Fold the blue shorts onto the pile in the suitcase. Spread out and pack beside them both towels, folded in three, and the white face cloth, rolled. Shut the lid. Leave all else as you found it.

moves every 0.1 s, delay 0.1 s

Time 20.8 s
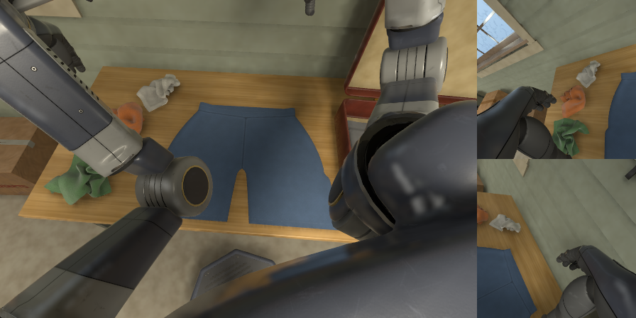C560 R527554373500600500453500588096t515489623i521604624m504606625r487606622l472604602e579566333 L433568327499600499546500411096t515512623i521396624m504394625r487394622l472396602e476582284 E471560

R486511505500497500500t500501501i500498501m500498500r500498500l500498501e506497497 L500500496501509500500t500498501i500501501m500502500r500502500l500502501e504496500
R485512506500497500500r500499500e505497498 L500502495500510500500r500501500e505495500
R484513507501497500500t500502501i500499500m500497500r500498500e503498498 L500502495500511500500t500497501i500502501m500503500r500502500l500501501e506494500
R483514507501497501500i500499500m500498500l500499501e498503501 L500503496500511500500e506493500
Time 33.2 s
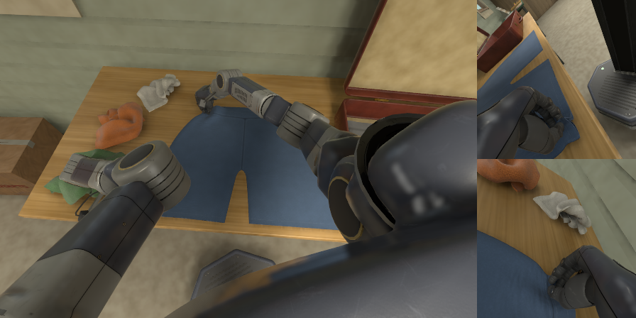C560 R471670404499600501422499563000t515542624i521557625m504556625r488552622l472554609e539601329 L435671305500600500400500507000t517454620i522440625m505443624r488444622l472443609e468580288 E471560

Rt500505500i500495500m500495500r500495500l500495500 Lm500505498
R501502498i500495500m500495500 Lt501485493
Ri500494499m500495500
R501501498t500507498i500493498m500497499 Lm500506498r500501499
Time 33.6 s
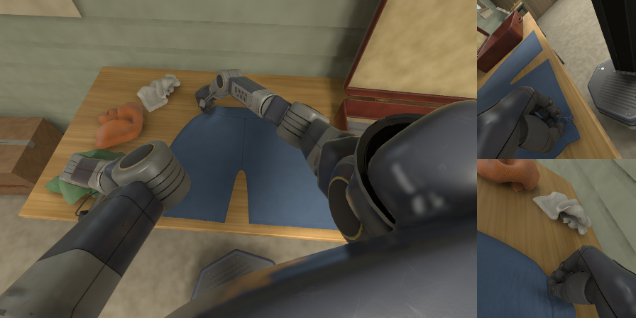C560 R470670404499600501422499563000t515543625i521553626m504551626r488547622l472549609e538601329 L435671305500600500400500507000t517454620i522440625m504443624r488445622l472444609e468580288 E471560

R502500498t502520493i499487495m500494497 Li498516494
R502498498t502519493i498489496m500495497r500501500l500501500 Ll500501500
R501496498t501509496i499496498m500500499r499504500l500504500 Lr500501500
R500493498t500497499i499500499m500505500r500507500l500505500 Lt501484493
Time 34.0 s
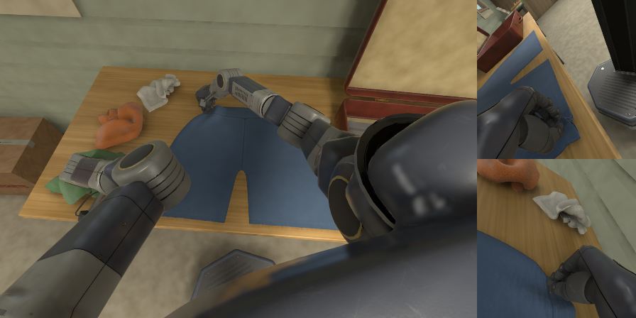C560 R471669404499600500423499563000t514545625i521552626m504549625r488548622l472550609e539601329 L435671305500600500400500507000t517454620i521440625m504444624r488445622l472444609e468580288 E471560

R499491498t501489499i500510499m500516502r500513501l499515500 Li499517494
R499491499t501496500i500504501m500505501r500505500l500505500 Lr500501500
R500492499t501490500i500510499m500509500r500510500l500509500 Lm500506498r500502500
R500493499t500495500i500504499m501502499r500504499l501504500 Lt501483492l500501500
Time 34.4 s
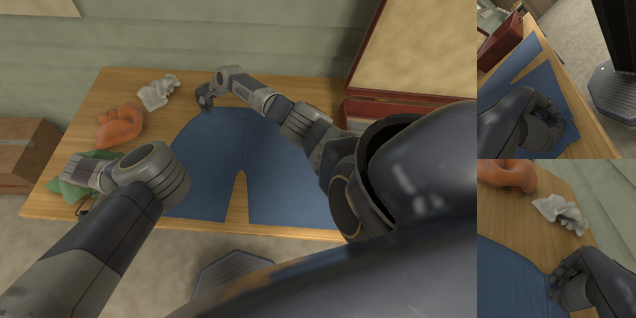C560 R471667404499600501423499563005t515537624i521557627m504558626r488557622l472559609e540600329 L435670305500600500400500507000t517454620i521440625m504444624r488446622l472445609e468580288 E471560

R500494498t500488500i500513500m500511500r500508499l499512500
R500495498t500482500i500518500m500515500r500515500l499516500 L499501499i499518493m501507497
Rt500483500i500516500l499515500
Rm500510500r500511500l501510500 Lr500502499
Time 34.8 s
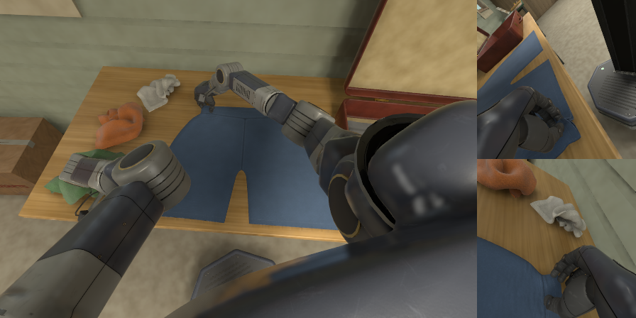C560 R471665404499600500423499563036t515521625i521573626m504572626r487571622l471575610e541600329 L435670305500600500400500507000t517454621i521440626m504444625r488446622l472446609e468580288 E471560

R499499499r500506500
Ri500501500
Lr500501500
R501499497t500499500i500502500m500502500r500502500l500502500
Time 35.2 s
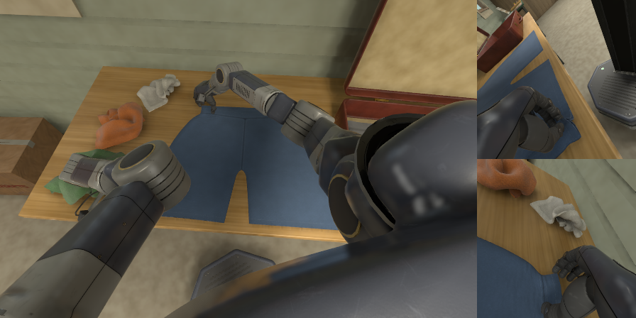C560 R471665404499600500423499563050t515514624i521579626m504579626r487579622l472582610e541600329 L435670305500600500400500507000t517454621i521440626m504444625r487447622l472446609e468580288 E471560

R503500493
R505501490t500497500i500503500m500504500r500503500l500503500
R507502489
R507504489500500499500t500495500i500504500m500504500r500504500l501503500
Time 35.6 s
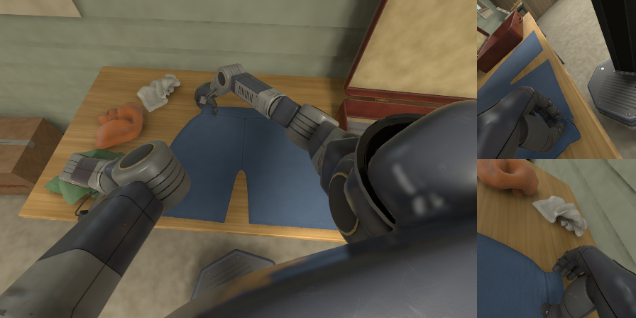C560 R472665401499600501423499563054t515512624i521581626m504582626r487582622l472585610e544602328 L435670305500600500400500507000t517454621i521440626m504444625r487447622l472446609e468580288 E471560

R505505491
R503505494
R501506497r500501500
R500506498
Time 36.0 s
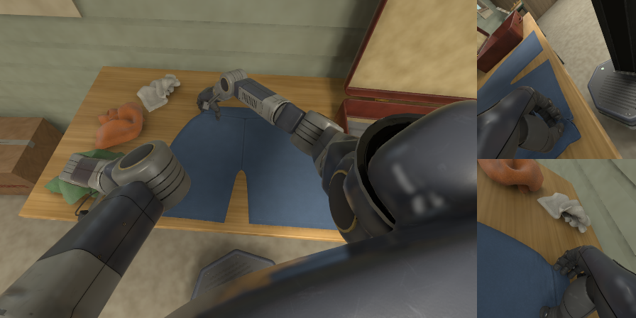C560 R475667398500600501423500563061t515509624i521584626m504585626r487585622l473587610e547604326 L435670305500600500400500507000t517454621i521440626m504444625r487447622l472446609e468580288 E471560

R499506498
R499504499499500500500
hold
hold
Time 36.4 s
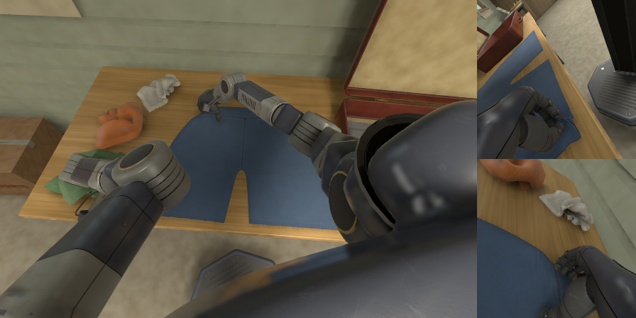C560 R474670398500600500423500563061t515508624i521585626m504585626r487585622l473587610e546605326 L435670305500600500400500507000t517454621i521440626m504444625r487447622l472446609e468580288 E471560

hold
R500500498
R500502498
hold
R500503499i500501500m501501500
Ri500501499
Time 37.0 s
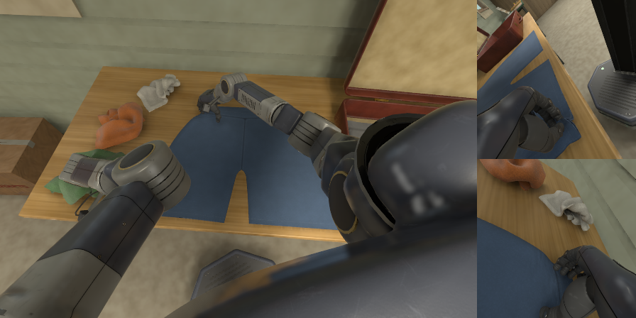C560 R474670399500600500423500563061t515508624i521585626m504585625r487585622l473587610e546605326 L435670305500600500400500507000t517454621i521440626m504444625r487447622l472446609e468580288 E471560

R500503498
hold
R500503498i499501500m500502500
Rt500501500
R500504498
Rm500502501
hold
Rt500503500i500498501m500500501r500495500l500495500
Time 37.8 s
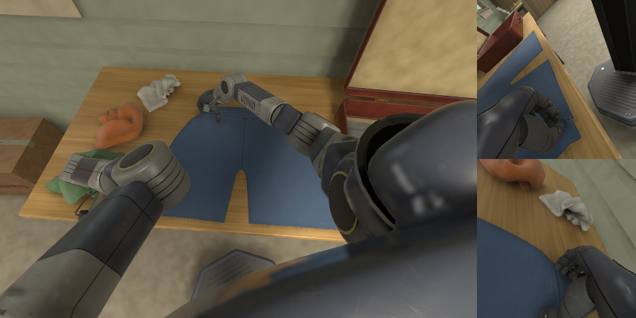C560 R474670399500600500423500563062t515508624i521585625m504584625r487585622l473587610e545605326 L435670306500600500400500507000t517454621i521440626m504444625r487447622l472446609e468580288 E471560

R501503497t501512499i500493500m500498500r500494500l500494500
Rt501520498i500489500m500495500
Rt501520498i500488499m500494500r500496500l500497499
R501504497t501515498i500489499m500492500r500494500l500495499
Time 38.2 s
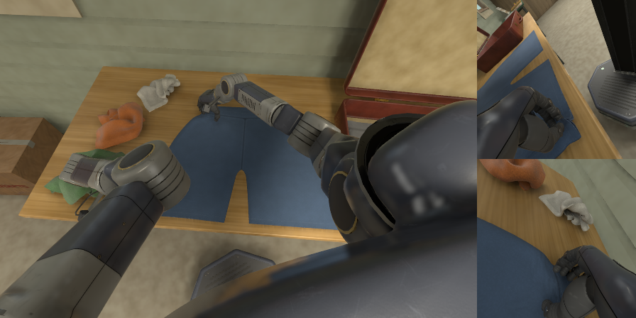C560 R474670399499600500423499563044t516521623i521579625m504581624r487580622l473581610e545605326 L435670305500600500400500507000t517454621i521440626m504444625r487447622l472446609e468580288 E471560

Rt500505499m500493500r500492500l500493500
R502504497i500495500
Rt499494501i500500501m500499500r500499500l500499500
R503504497t499488502i500505501m500502501r500505500l500504500
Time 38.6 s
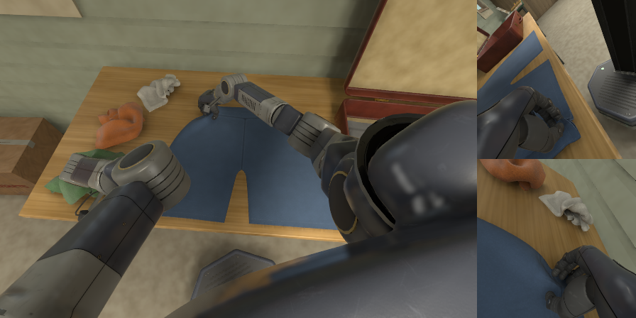C560 R474670399499600500423499563028t516530622i521571625m504574624r487572622l473574609e545605325 L435670305500600500400500507000t517454621i521440626m504444625r487447622l472446609e468580288 E471560

Rt499487502i500506501m500503501r500506500l500506500
R502504497i500506500m500503501
Rt500493501i500506501 Ll501501500
Rt500494501i500506501m500502501
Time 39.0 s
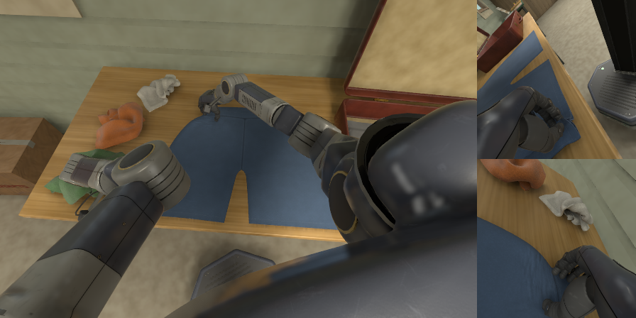C560 R475670399499600500422499563042t515519624i521575625m504577625r487578622l473580609e546605325 L435670306500600500400500507000t517454621i521440626m504444625r487447622l472446609e468580288 E471560

Rm500502501
Rt500502500i501500500m500501501r500494500l500494500
Rt500509499i500496499m500499500
Rt501515498i500493499m500497500r500495500
Rt501516497i500492499m500496499l500498500
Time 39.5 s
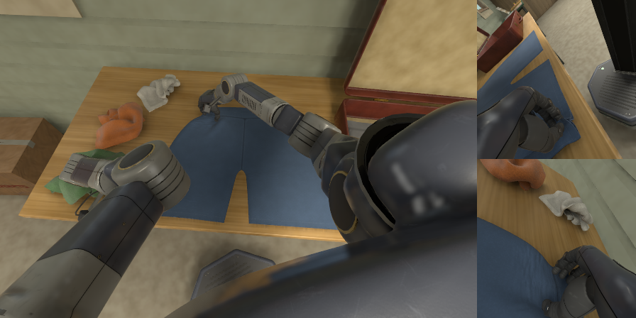C560 R475670399499600500423499563041t515520624i521575625m504577625r487573622l473575609e546605325 L435670306500600500400500507000t517454621i521440626m504444625r487447622l473447609e468580288 E471560

R502504497t501519495i500489498m500493499r500498500l500498500
Rt501513497r500496500l500496500
R503504496t501510497i500491498m500494499r500496500l500496500
Rt500503500i500495500m500496500r500496500l500496500
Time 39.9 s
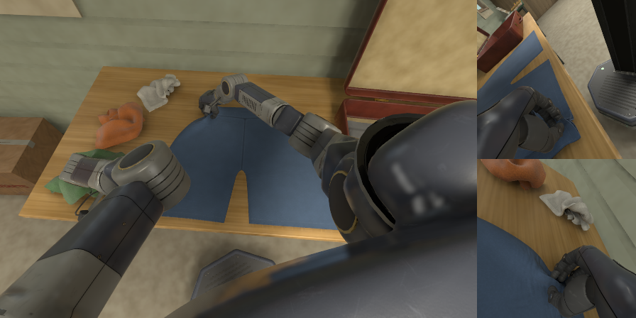C560 R475671398499600500423499563011t517541620i521564623m504569623r487568622l473570609e546606325 L435670305500600500400500507000t517454621i521440626m504444625r487447622l473447609e468580288 E471560

Rt500504499i500495500m500496500r500496500l500496500
R502504497t500502500m500497501r500496500l500496500
Rt501508497i500493499m500495500r500496500l500496500
Rt500506498r500497500l500497500
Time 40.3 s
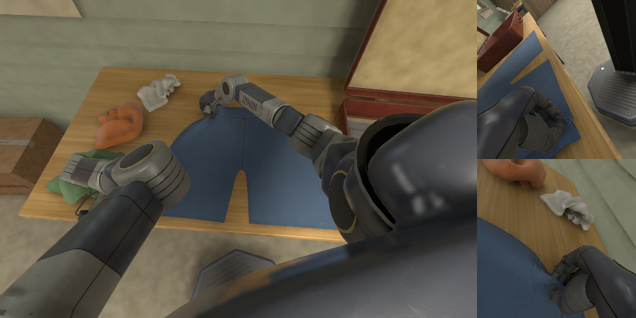C560 R475671398499600500423499563005t517543620i521560623m504565623r487564622l472566609e546606325 L435670305500600500400500507000t517454621i521440626m504444625r487447622l473447609e468580288 E471560

R503504497t501512495i499492497m500495499r500497500l500497500
Ri499492497r500497500l500497500
Rt501514494i499490497m500495499
R502504497
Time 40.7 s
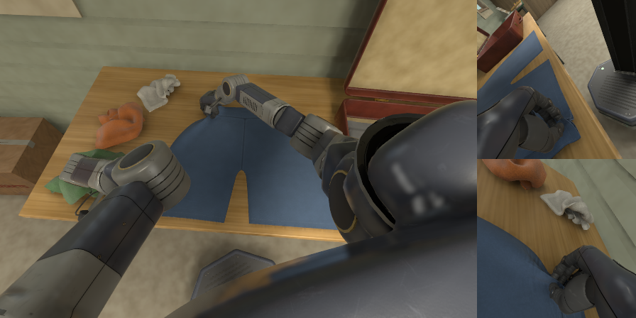C560 R475671398499600500422499563001t516545620i520560623m504561623r487560622l472562609e547606325 L435670305500600500400500507000t517454621i521440626m504444625r487447622l473447609e468580288 E471560

R503505497t502514494i500489497r500498500l500499500
R503505497t502515493i500488496m500495499r500498500l500498500
Ri500487496r500498500
R503505497t502515493m500495499r500498500l500498500
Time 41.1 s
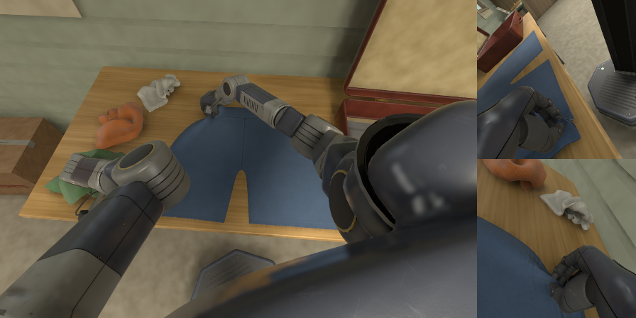C560 R476671398499600500423499563000t516545620i521560624m504560624r487558622l472560609e547606325 L435670305500600500400500507000t517454621i521440626m504444625r487447622l473447609e468580288 E471560

Rt502516493
R502505496i499486495m500495498l500499500
Rt502517492m500494498r500498500l500499500
R502504497i499485495
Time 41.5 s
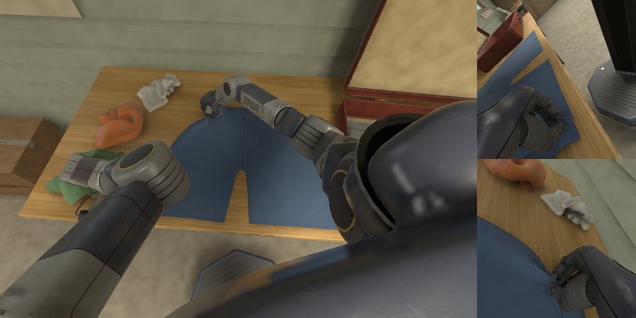C560 R476671398499600500423499563000t516545621i521560625m504560624r487557622l472559609e547606324 L435670305500600500400500507000t517454621i521440626m504444625r487447622l473447609e468580288 E471560

Rl500499500
R502505497
Rt502518492m501494498l500499500
Ri499484494r500499500
Rt502518491
Rt502518491m500493498r500498500l500499500
hold
R502505498 Le500506498
Rt502519491i500483494m500493497 Le505518492
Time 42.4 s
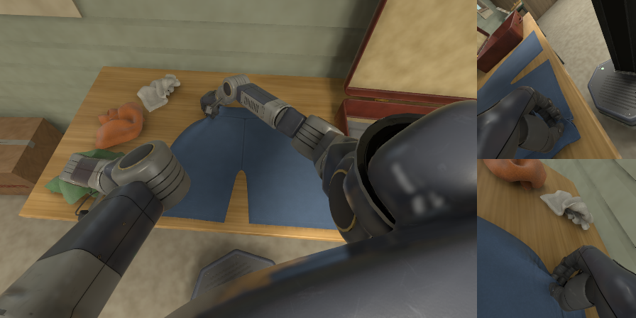C560 R476670397499600500423499563000t516545621i520560625m504558625r487554622l472556609e548606324 L435670306500600500400500507000t517454621i521440626m504444625r487447622l473447609e468580288 E471560

Le507527486
Rl501499500 Lt502482491e506530484
Rt502520490 Le503530483
Le501529482
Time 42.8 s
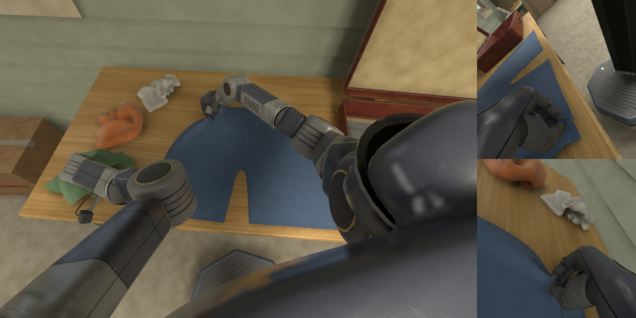C560 R476670397499600500423499563000t516545622i521559625m504558625r487554622l472556609e547606324 L435670306500600500400500507000t517454621i521440626m504444625r487447622l473447609e471589283 E471560

L499502498e499528481
Le496527481
Le494526481
Le492525481
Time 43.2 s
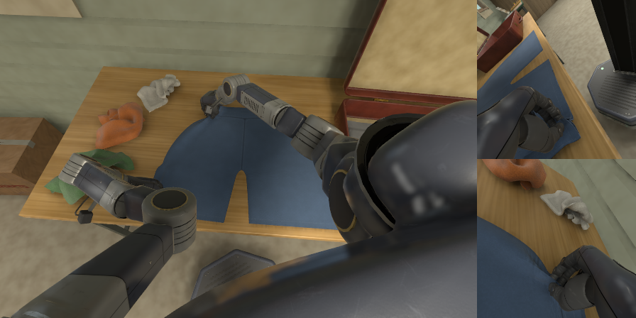C560 R476670398499600500423499563000t516545621i521559625m504558625r487554622l473555609e547606324 L435670306500600500400500507000t517454621i521440626m504444625r487447622l473447609e471601275 E471560

Le491523481
Le489521481
Le487520481
L499502499e486519482
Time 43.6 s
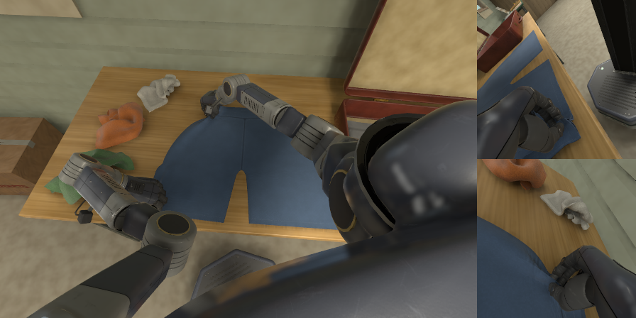C560 R476670398499600500423499563000t516545621i521559625m504558625r487554622l473555609e547606324 L435670306500600500400500507000t517454621i521440626m504444625r487447622l473447609e468611267 E471560

Le485517483
Le484515483
L498501498e484513484
Le484512485
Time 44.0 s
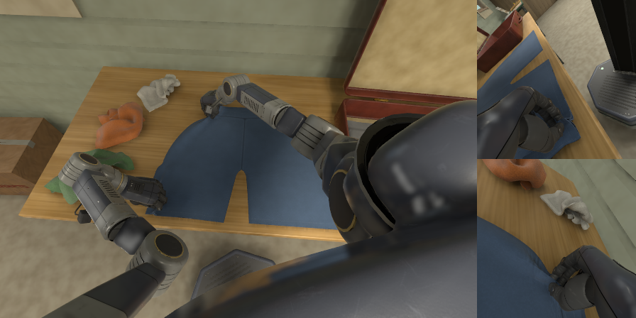C560 R476670398499600500423499563000t516545621i521559625m504558625r487554622l473555609e547606324 L435670306500600500400500508000t517454621i521440626m505444625r487447622l473447609e462618260 E471560

Le483510485
L499501499e484508487
R502503497500499498500 L500496499500499499500e490504493
R502500497 L499489500e485505493
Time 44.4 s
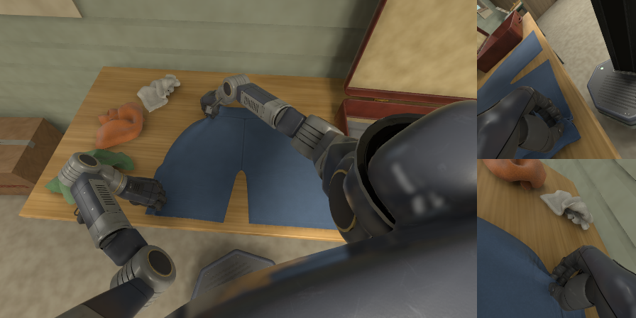C560 R476670398499600500422499563000t516545621i521559625m504558625r487554622l473555609e548606324 L435670306500600500400500507000t517454621i521440626m505444625r487447622l473447609e454623253 E471560

R502497498501499499500 L499485500500500498500e473507486
R503493498501498499500 L501482498500500497500e466507482
R503489498501498499500m501493497 L504480497500499497500e467504483
R503487498502498500500 L506478497500499497500i499519493e471501487
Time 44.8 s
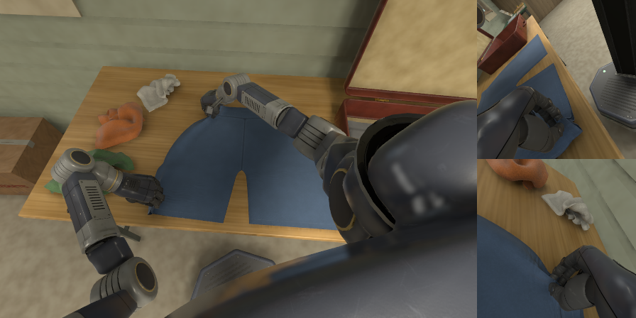C560 R477668397501600501421500561000t516545621i521559625m504558625r487554622l473555609e550606324 L436663305503600500400503507000t517454621i521440626m505444625r487447622l473447609e442625246 E471560

R504487498502498500500r500499500 L508477497500499497500e474499490
R506488498502498500500 L511476498500499496500r500501500e478498493
R507488499502498500500 L513476498500500496500m500507497e482498496
R508488498502498500500 L515476498500500496500e486498498
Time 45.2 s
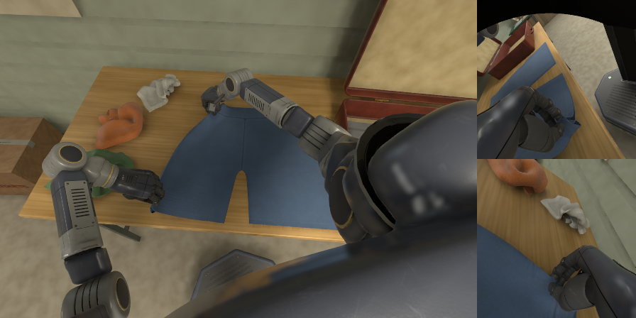C560 R479663397501600505419498559000t517545622i521559625m504558625r487553622l473555609e553607323 L440653305508600500400508506000t517454621i521441626m505445625r487448622l473447609e432625242 E471560

R508487498502497500500 L516476497500499496500m500507497l500501500e490498499
R509487498503497500500 L518476497500499495500t501481491r500501500e494498500
R510487498503497500500 L520476498500499495500e497498502
R511488497502498500500 L521477498500499496500i499519493e496498502
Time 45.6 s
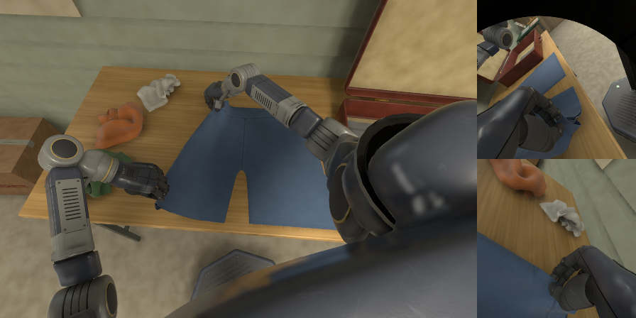C560 R482659396501600508417496556000t517545622i521559625m504558625r487553622l473555609e557607322 L447644304513599500401513505000t517454621i521441626m504445625r487449622l473447609e430625242 E471560

R511488498502498500500 L522478497500499496500e493497501
R511489498503497500500 L521478497500499495500e490496501
R511488498503497500500 L521478497500499495500t501480490m500507497r500501500e489496502
R511488498502497500500 L522478497500499495500i497519492l500501500e488495502
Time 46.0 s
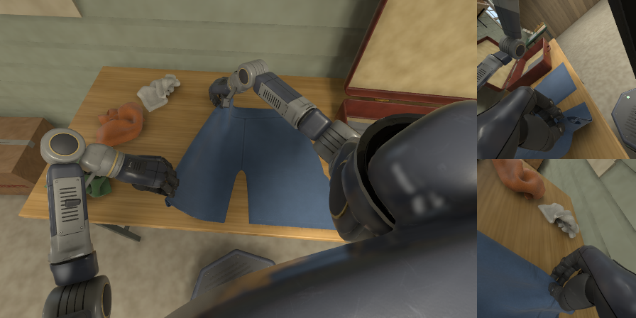C560 R487654396500599512415494552000t517545622i521559625m504558625r487553622l473555609e561607320 L457634303519598500402519503000t518454621i523441626m504446624r487449622l473448609e427624242 E471560

R512488498502497500500 L523478497500499495500e487494503
R512488498503497500500 L523479497500499495500i496520492m501506497e487494504
R512489497503497500500 L524480497500499495500e493495506
R512489497502497500500i499483493 L524480497500499495500
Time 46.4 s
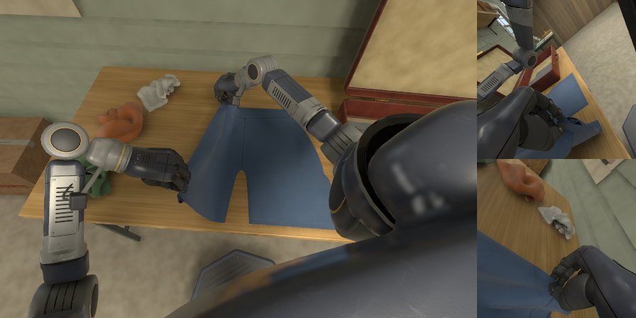C560 R492649396500599516413492548000t517545622i521559625m504558625r487553622l473555609e565607318 L467625303526597500403526502000t518454621i522441626m503448624r487450622l473448609e422621243 E471560

R512490498502498500500 L524480497500500495500
R512490498503498500500 L525482497500500496500
R513491498502497500500 L525484497501499496500
R513492498502497500500 L525486497500499496500
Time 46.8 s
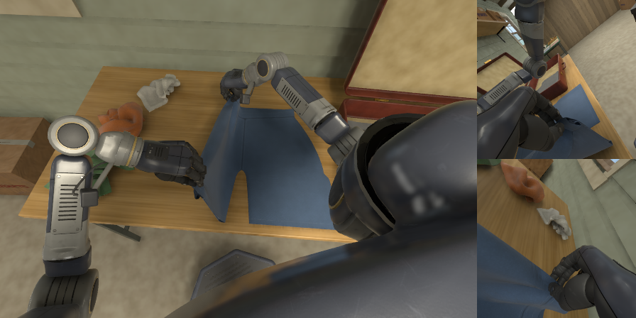C560 R498644395499598520411490544000t517545621i521559625m504558625r487553622l473555609e570608315 L479615302533595500405533501000t517454621i519440627m504448624r487450622l473448609e423620247 E471560

R513492498502498500500 L525487497500499496500
R512494497502498500500 L525489497500499496500
R512495497502498500500 L524491497500499496500
R511496497502498500500 L523494497500499497500
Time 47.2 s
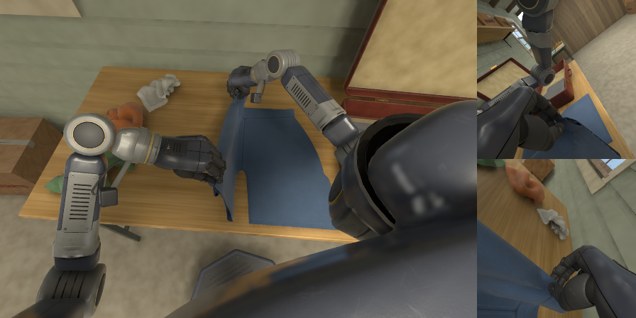C560 R504642395498597523409489541000t517545621i521559625m504558624r487553622l473555609e573608312 L491610301538593500407538500000t517454621i519440627m504448624r487450622l473448609e426620250 E471560

R511496498502498500500 L522496496501499497500
R510497498 L520497496501500497500
R508498498501499500500 L515498497500500497500
L508499498
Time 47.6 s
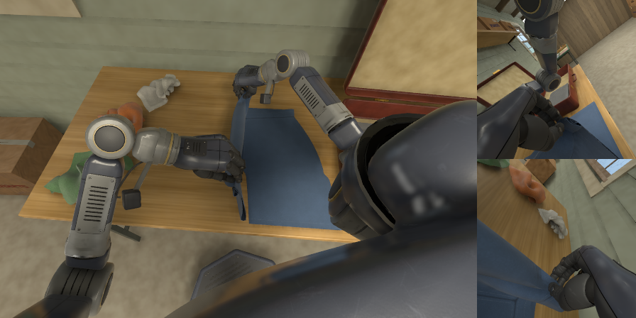C560 R508640394497597525408488538000t517545621i521559625m504558624r487553622l473555609e575609310 L500609300541591500409541499000t517454621i519440627m504448624r487450622l473448609e428621251 E471560

R501499499
hold
hold
hold
